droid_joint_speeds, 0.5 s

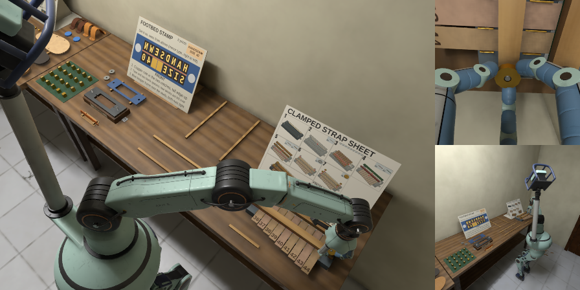R joints 55 60 48 7 67 -30, 376 -561 885, 0 -1 -100, 89 -45 1, 24, tips 0 -20 146, 19 8 146, -15 11 145. Torso joints 268. Base. Camera -167 -527 1954, 47 39 -79, 64 -77 0

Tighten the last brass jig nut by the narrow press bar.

[0.00, 0.01, -0.02, 0.00, 0.01, 0.01, 0.69, 0.000, -0.026, 0.004, 0.025, 0.014, 0.006, -0.029, 0.017, 0.007, 0.000, 0.000, 0.000, 0.002]
